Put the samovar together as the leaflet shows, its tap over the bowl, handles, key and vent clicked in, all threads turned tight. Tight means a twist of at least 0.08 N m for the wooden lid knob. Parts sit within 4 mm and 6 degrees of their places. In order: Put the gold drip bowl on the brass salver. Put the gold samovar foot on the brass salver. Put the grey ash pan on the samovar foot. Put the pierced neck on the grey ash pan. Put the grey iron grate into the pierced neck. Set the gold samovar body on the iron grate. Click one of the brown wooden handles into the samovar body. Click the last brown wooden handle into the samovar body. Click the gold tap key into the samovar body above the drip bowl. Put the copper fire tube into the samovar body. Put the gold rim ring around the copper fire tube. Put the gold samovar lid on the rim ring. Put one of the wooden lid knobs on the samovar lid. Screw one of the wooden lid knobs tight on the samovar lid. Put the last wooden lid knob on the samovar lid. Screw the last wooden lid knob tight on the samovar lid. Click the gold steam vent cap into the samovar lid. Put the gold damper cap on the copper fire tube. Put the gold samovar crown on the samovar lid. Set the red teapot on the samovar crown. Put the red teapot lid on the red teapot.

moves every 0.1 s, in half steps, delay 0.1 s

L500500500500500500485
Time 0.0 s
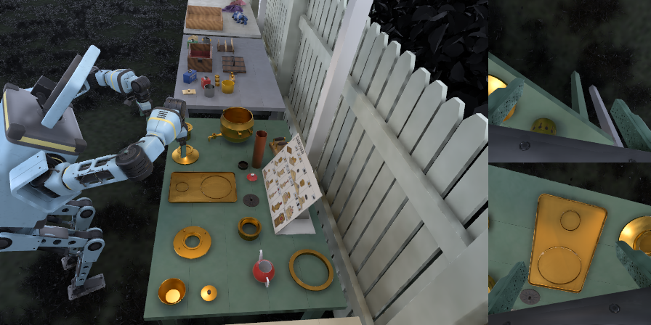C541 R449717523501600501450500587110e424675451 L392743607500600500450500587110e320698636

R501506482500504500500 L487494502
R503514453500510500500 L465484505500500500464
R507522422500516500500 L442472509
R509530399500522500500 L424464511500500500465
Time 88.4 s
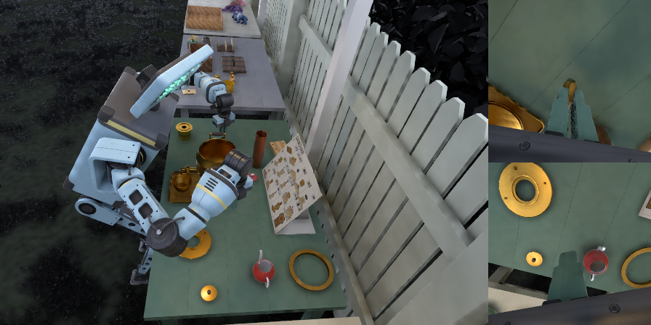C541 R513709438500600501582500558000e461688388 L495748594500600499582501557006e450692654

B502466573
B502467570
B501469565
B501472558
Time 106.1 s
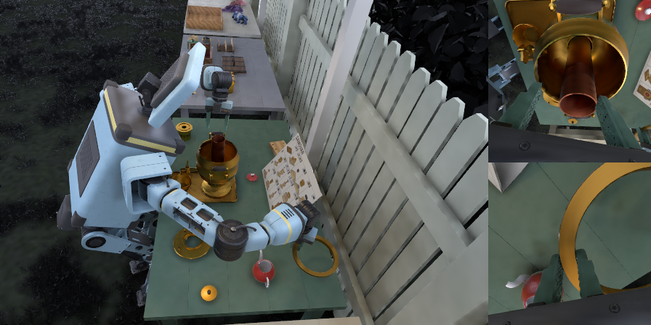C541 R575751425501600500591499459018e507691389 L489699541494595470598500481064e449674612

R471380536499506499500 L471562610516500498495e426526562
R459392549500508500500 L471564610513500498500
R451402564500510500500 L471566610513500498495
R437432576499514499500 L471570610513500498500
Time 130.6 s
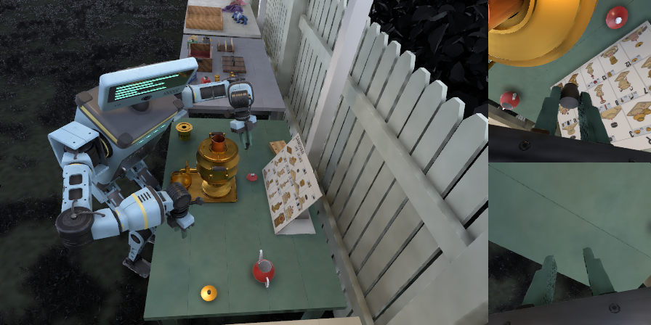C541 R462747431500600500572500431034e396686392 L522707522521594472580500559023e511682612

L392440451501560501500e514466444
L397476452499552501500
L407518459499538501500
L443542474500526503500
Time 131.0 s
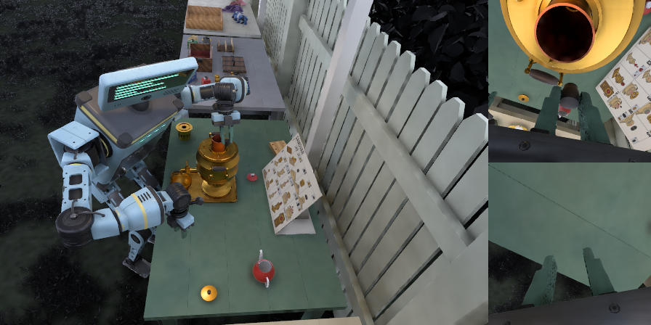C541 R462747431500600500572500431034e396686392 L499698513509594467597500526023e515676601

L477550489500516503500
L496534499
L500512500500502500500
hold
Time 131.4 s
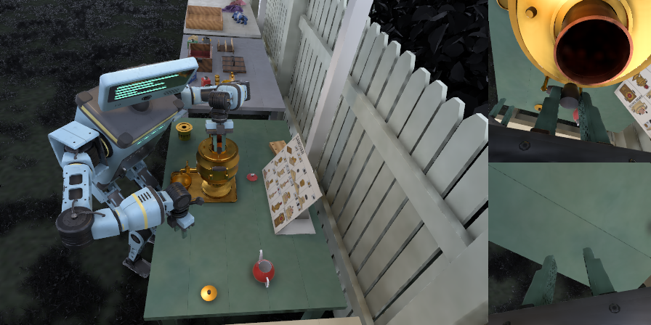C541 R462747431500600500572500431034e396686392 L494707510505594466599501516023e516681598

hold
L500514500
L499528501
L500530500
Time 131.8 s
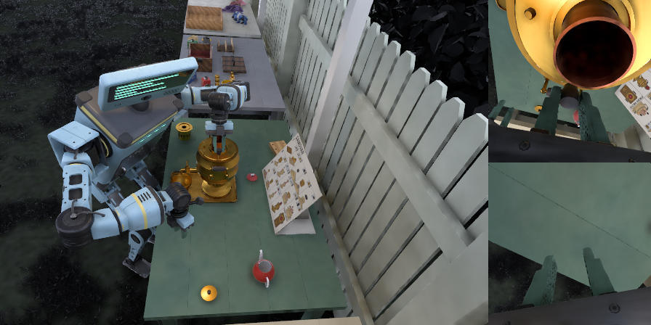C541 R462747431500600500572499431034e396686392 L493709510505594467599501515023e516681598

L500522500
L500512500
hold
hold
L500500500
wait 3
L500500500500500500510
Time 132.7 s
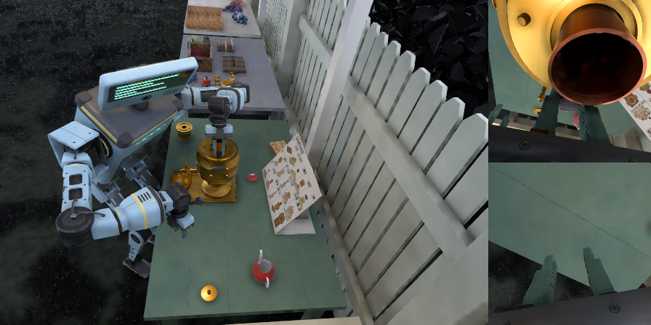C541 R462747431500600500572500431034e396686392 L493712510505594467599501516023e516684598

L500500500500500500507
hold
hold
L500500500507500501500
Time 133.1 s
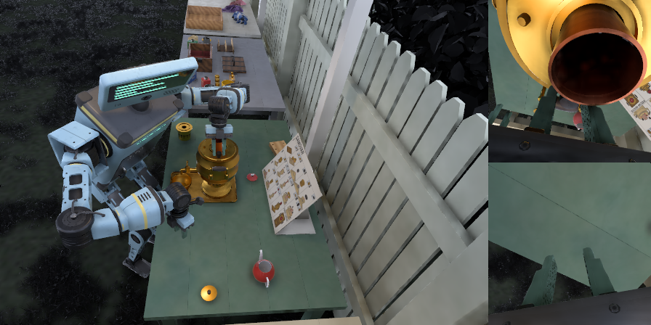C541 R462747431500600500572499431034e396686392 L493712510505594467599501516030e516684598

L501502501527500503500
L501504501541500506500
L497502500544500506500e506464429
L499500501537500504500e501456446
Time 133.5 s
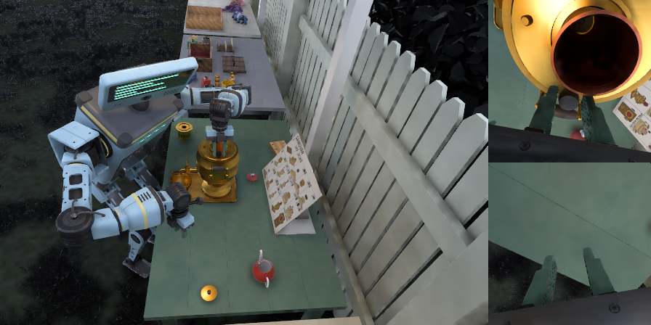C541 R462747431500600500572500431034e396686392 L494713510502599488599500516030e517681590

L500498503520500502500
hold
hold
hold
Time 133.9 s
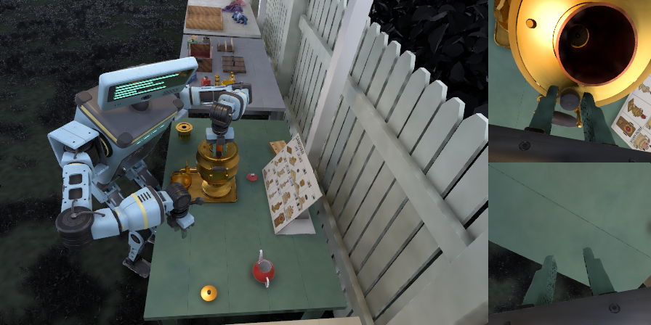C541 R462747431500600500572499431034e396686392 L493713511500600501599500516030e517675582

hold
L500502500500492500500
L500502500500458500500
L500500500500420500500e497486503
L500500500500402500500
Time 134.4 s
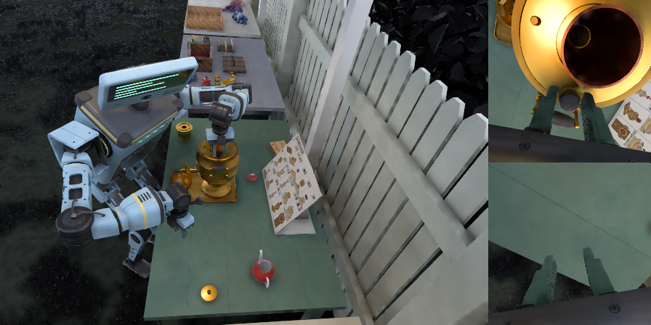C541 R462747431500600500572500431034e396686392 L493713511500600501596500529030e517675583

L500500500499400501500
L500500500499400501500e496482504
L500500500500402500500
L499500499500416500500
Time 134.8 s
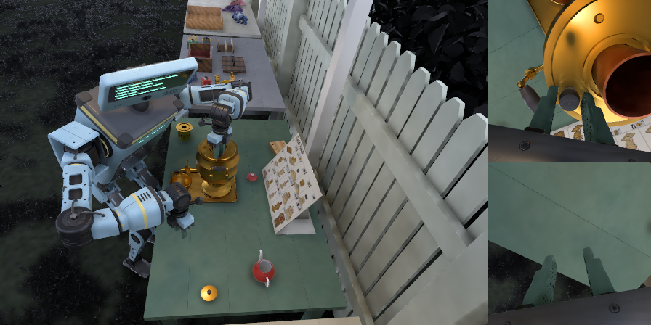C541 R462746431500600500572499431034e396686392 L493713511500600500550500587030e516672584

L499500499500436500500
L500500500500458500500
L500500500500478500470
hold
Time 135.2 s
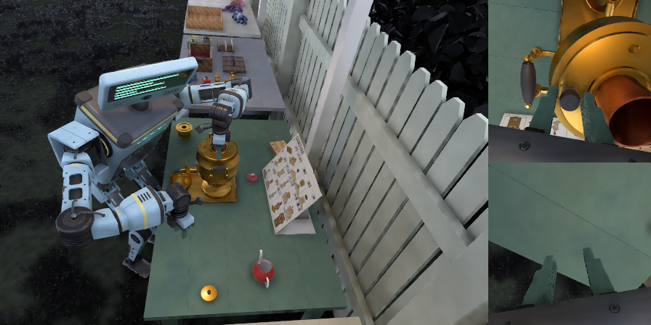C541 R462747431500600500572500431034e396686392 L493713511500600501502499600030e516670584

hold
L500500500500500500500
L500500500500508500500
L500500500500548500500
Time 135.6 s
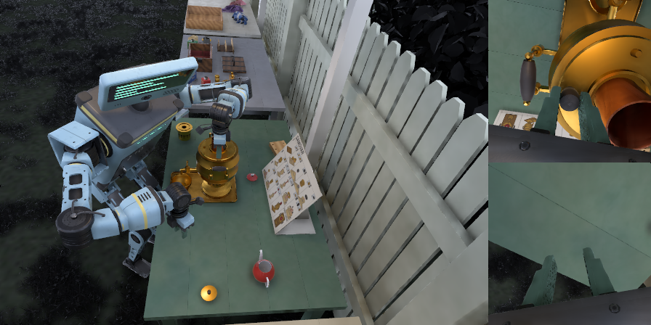C541 R462747431500600500572500431034e396686392 L493713511500600501498499600023e516670584

L500502500500592500500e503512500
L500502500500612500500
L500504500500614500500
L501504499500614500500e503514497
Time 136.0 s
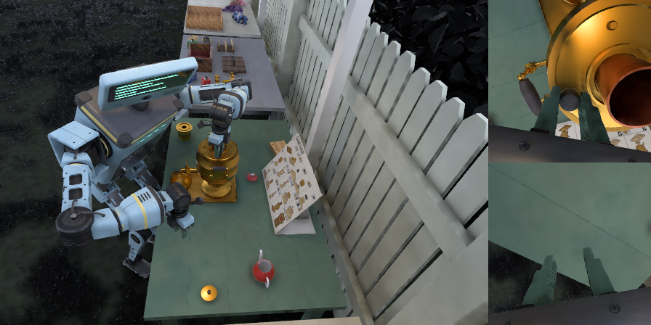C541 R462747431500600500572500431034e396686392 L493713511500600500544500590023e517672583

L500504500500614500500
L500504500500616500500
L500504500500616500500
L500504500500614500500e501512496
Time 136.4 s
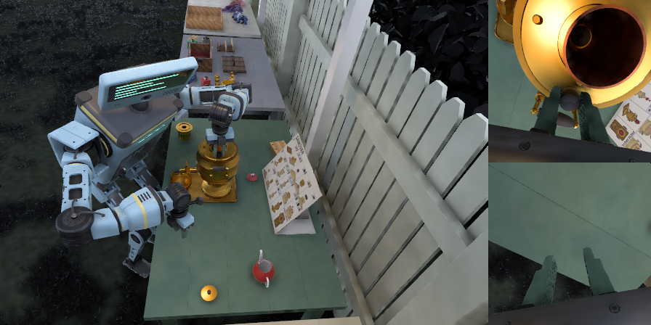C541 R462747431500600500572499431034e396686392 L493713511500600500599500513023e517676582

L500504500500616500500
L500504500500614500500
L500504500500616500500
L500504500500616500500e501512499
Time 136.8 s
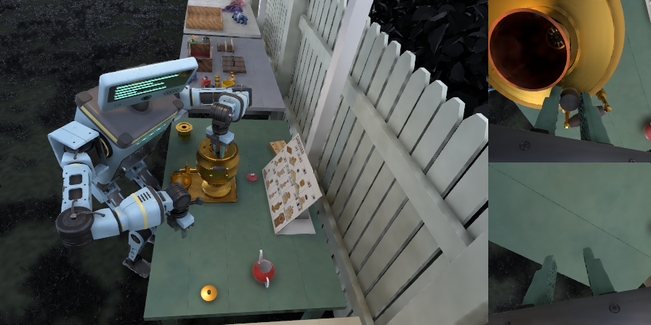C541 R462747431500600500572499431034e396686392 L493713511500600500574500433023e518679581

L500504500500614500500
L500504500500616500500
L500504500500616500500
L500504500500616500500e501514499
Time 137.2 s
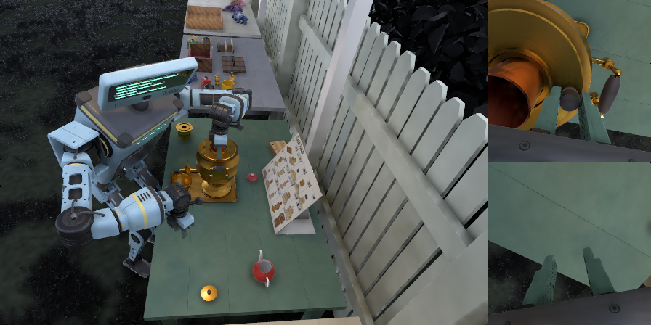C541 R462747431500600500572499431034e396686392 L493713511500600500496500400023e518682580

L501504501500614500500
L501504501500616500500
L501504501500612500500e500506500
L500504500500592500500e500482511
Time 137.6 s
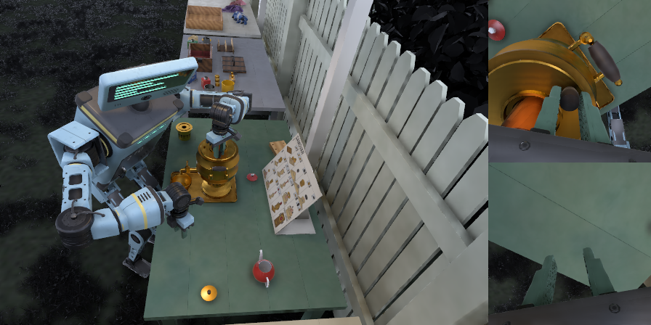C541 R462747431500600500572499431034e396686392 L493713511500600501420500440023e518685579

L500504500500568500500e498460514
L500504500500542500500e498466514
L501504501500522500500
hold
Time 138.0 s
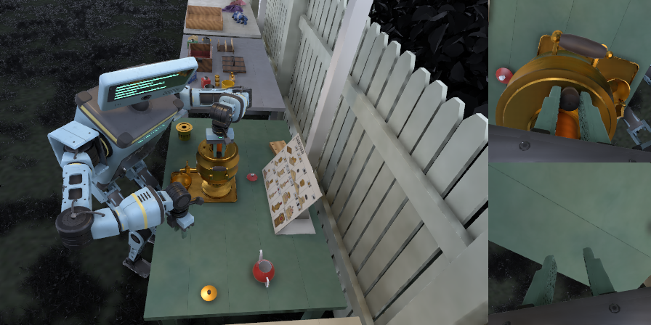C541 R462746431500600500572499431034e396686392 L493713511500600500401500489023e517679581

L500504500500502500500
hold
hold
L500500500500500500500
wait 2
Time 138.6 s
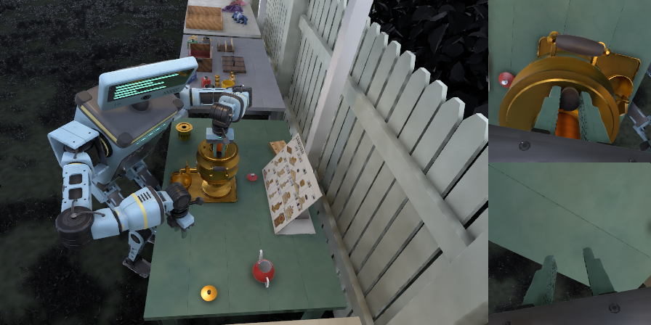C541 R462747431500600500572500431034e396686392 L493713511500600501400500494023e517679581

hold
L500500500500500500510
L500500500500500500507
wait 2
L500500500500480500500e499484507
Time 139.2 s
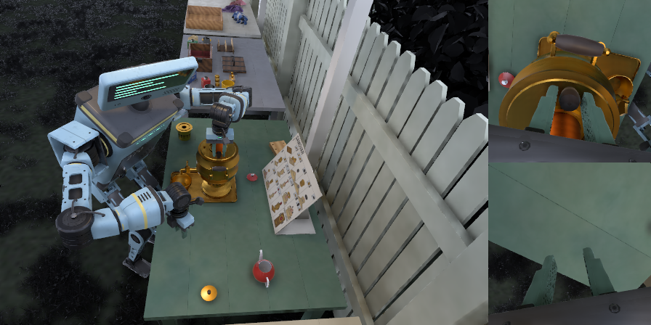C541 R462747431500600500572499431034e396686392 L493713511500600500400500494030e517679581

L500498500500436500500e498466511
L500496500500400500500
L500498500500388500500e497480509
L500502500500386500500
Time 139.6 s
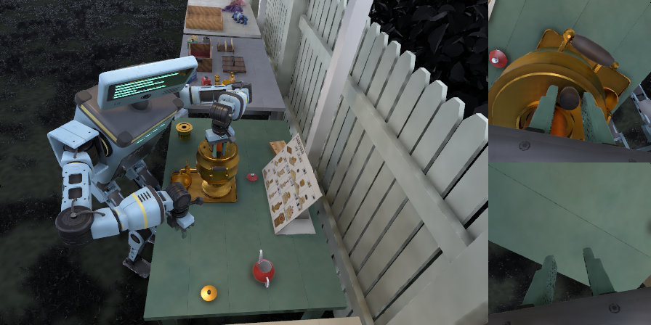C541 R462746431500600500572499431034e396686392 L493713511500600500407500462030e517674583

L500500500500386500500e497484506
L500500500500384500500
L500498500500384500500e496480507
L500500500500384500500
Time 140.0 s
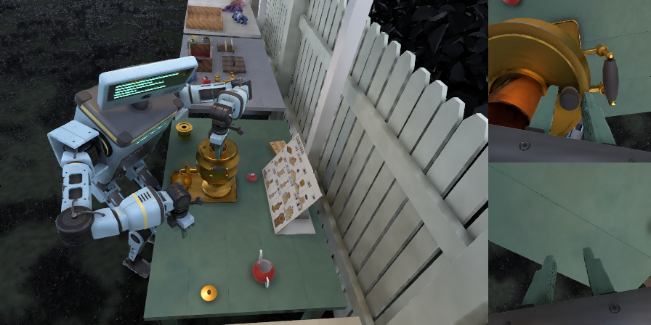C541 R462747431500600500572500431034e396686392 L493713511500600501469501405030e516671584

L500500500500384500500e494478503
L500500500500384500500
L500500500500386500500
L500500500500386500500e494480503
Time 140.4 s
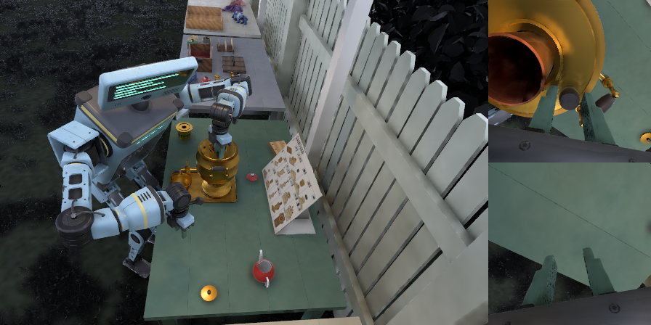C541 R462746431500600500572499431034e396686392 L494713511500600501563500422030e515666585

L500500500500386500500
L499498499499386501500
L500500500499390501500
L500500500500394500500
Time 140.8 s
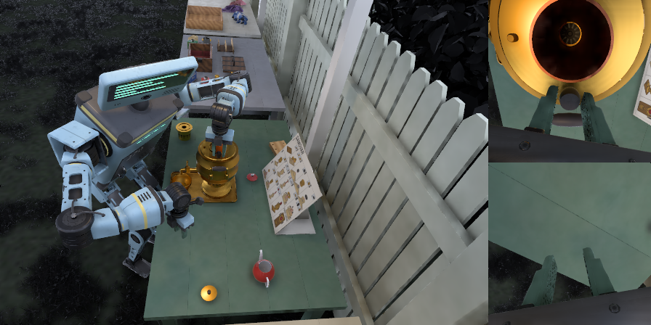C541 R462747431500600500572499431034e396686392 L493713511500600500600500497030e514663585

L500500500500390500500
L500500500500388500500e493480502
L500500500500386500500
L499498499500390500500
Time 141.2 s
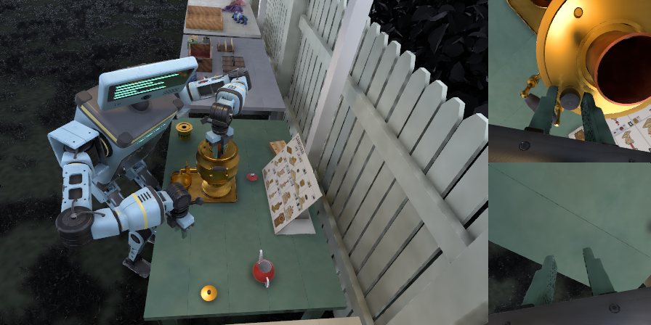C541 R462747431500600500572500431034e396686392 L494713511500600500576500565030e513659586

L500500500499410501500e492480500
L500500500499436501500
L499500501500462500500
L500500500500480500470
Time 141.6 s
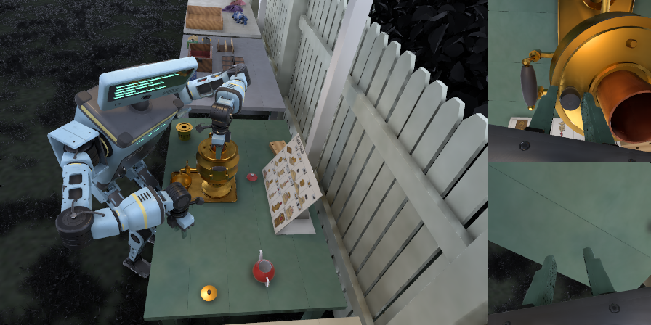C541 R462747431500600500572499431034e396686392 L494713511500600500513500599030e512655586

L500500500500492500500
L500500500
hold
L500500500500512500500
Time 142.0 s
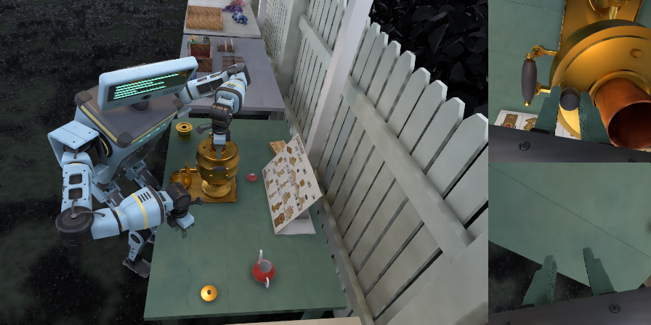C541 R462747431500600500572499431034e396686392 L493713511500600500499500600023e512655586

L500502500500554500500
L500502500500594500500
L500504500500612500500e507520498
L500504500500616500500
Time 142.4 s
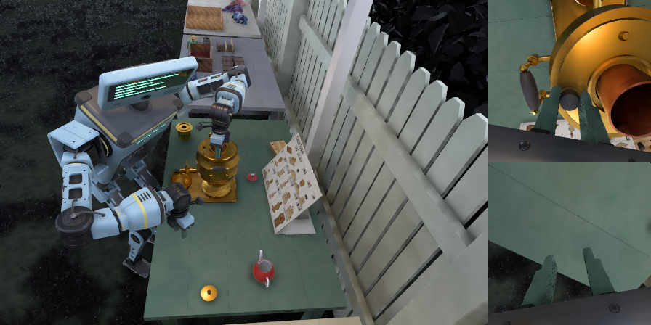C541 R462747431500600500572499431034e396686392 L493713511500600500526500597023e513658586

L500504500500616500500
L500504500500616500500e507522496
L500504500500614500500
L500504500500614500500e506518497
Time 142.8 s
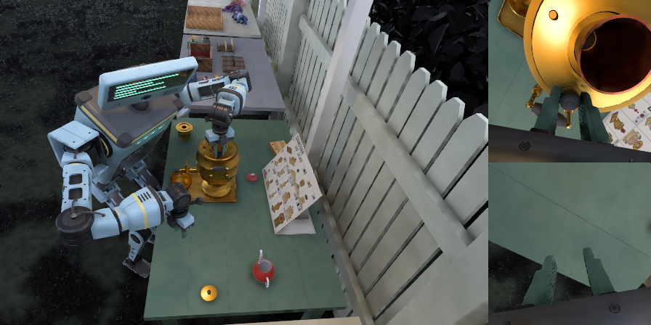C541 R462747431500600500572499431034e396686392 L493713511500600500595500532023e514662585

L500504500500616500500
L500504500500616500500
L500504500500616500500e504516498
L500504500499616499500
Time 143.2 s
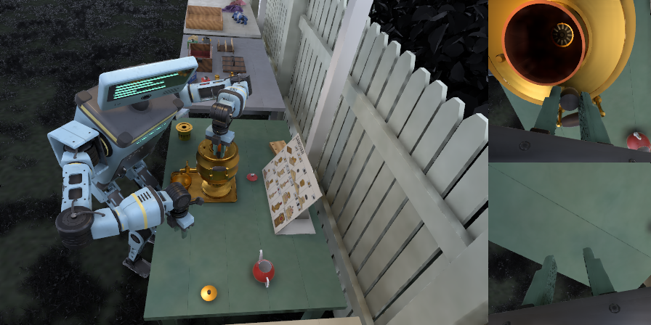C541 R462747431500600500572499431034e396686392 L494713511500600500591501458023e515667585

L500504500499616499500
L500504500500614500500e504518496
L500504500500614500500
L499504501500616500500e503516497
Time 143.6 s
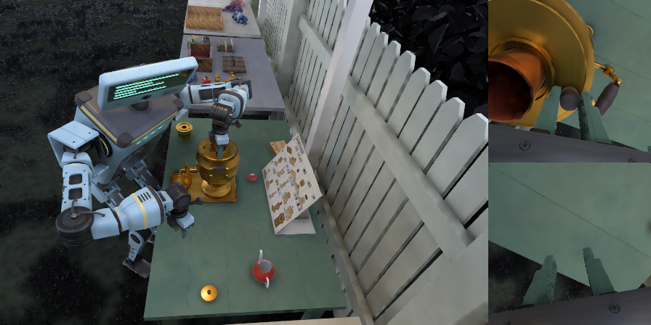C541 R462747431500600500572499431034e396686392 L494713511500600500515500401023e516670584

L499504501500616500500
L499504501500616500500e503516497
L500504500500614500500
L500504500500610500500
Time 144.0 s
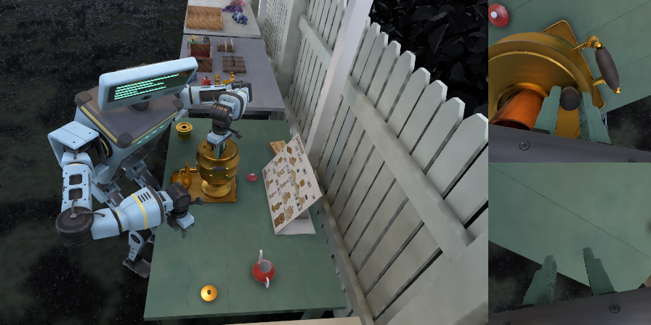C541 R462747431500600500572500431034e396686392 L493713511500600501441500419023e517674583

L501504501500590500500e501512499
L501504501500564500500
L500504500500540500500
L500504500500520500500
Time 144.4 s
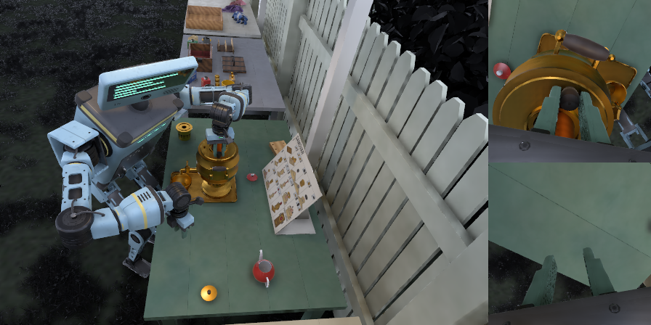C541 R462746431501600500572499431034e396686392 L493713511500600501401500484023e517676582

L500504500500508500500
hold
hold
L500500500500500500500
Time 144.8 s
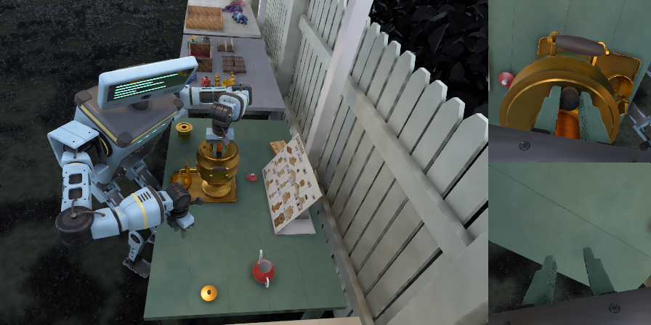C541 R462747431500600500572499431034e396686392 L493713511500600501400500494023e517677582

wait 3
L500500500500500500510
L500500500500500500507
hold
hold
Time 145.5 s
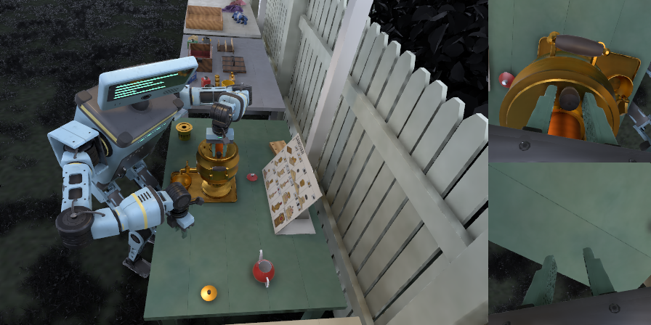C541 R462747431500600500572499431034e396686392 L493713511500600501400500494033e517677582

L500500500500494500500
Re500500500 L500500500500454500500e496470510
L500500500500410500500
L500498500499390499500e496474513
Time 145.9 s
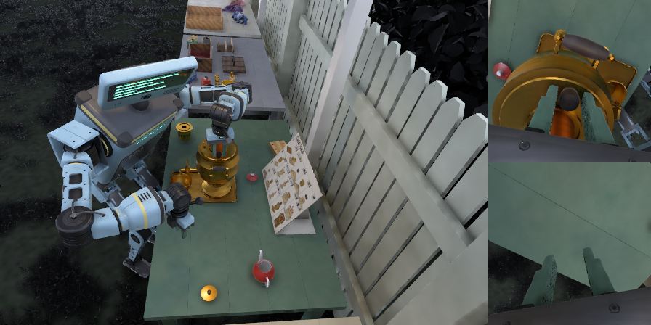C541 R462747431500600500572499431034e396686392 L494713511500600501404500470030e517674582

L500500500500386500500
L500498500500384500500e497482509
L500498500500384500500
L500500500500384500500e496480507
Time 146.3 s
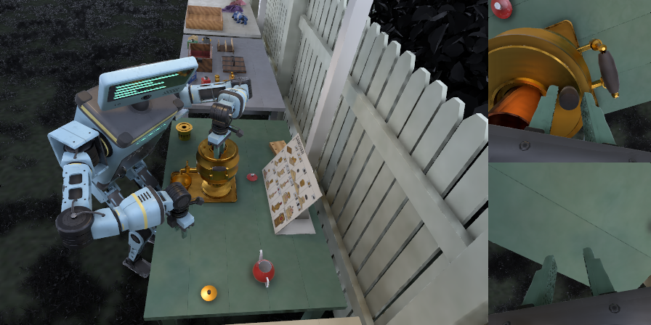C541 R462746431500600500572499431034e396686392 L494713511500600501461501408030e516670584

L500500500500386500500
L500500500500384500500
L500500500500384500500e495478506
L500500500500386500500
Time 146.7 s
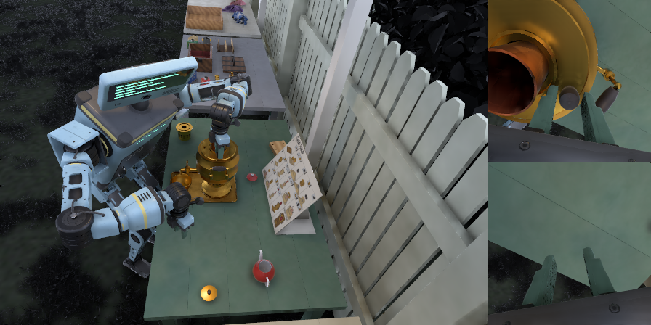C541 R462747431500600500572500431034e396686392 L493713511500600501546501411030e515666585

L499500499500386500500
L499500499500388500500
L500500500500392500500
L500500500499392501500
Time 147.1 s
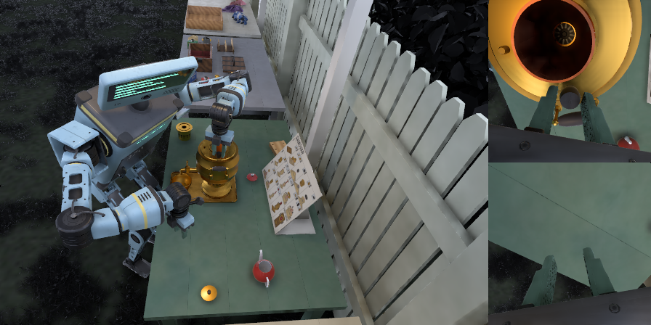C541 R462747431500600500572499431034e396686392 L493713511500600501597500477030e514662585

L500500500499388501500
L500500500500386500500e493478504
L500500500500386500500
L500498500500384500500e490474502
